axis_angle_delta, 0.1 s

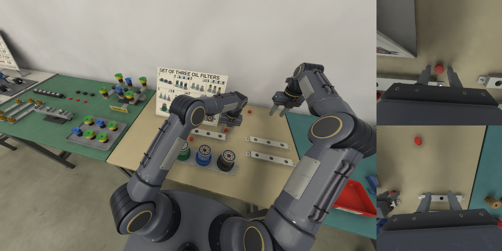R 623 -312 152, 0 0 -100, 9 -100 0, 41. L 561 -87 20, 0 0 -100, 0 -100 0, 42. Base. Camera 49 18 622, 62 16 -77, 25 -97 0

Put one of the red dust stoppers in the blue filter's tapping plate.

left position: 0.0 0.0 0.0; gripper: 1.3
base: 0.0 0.0 0.0
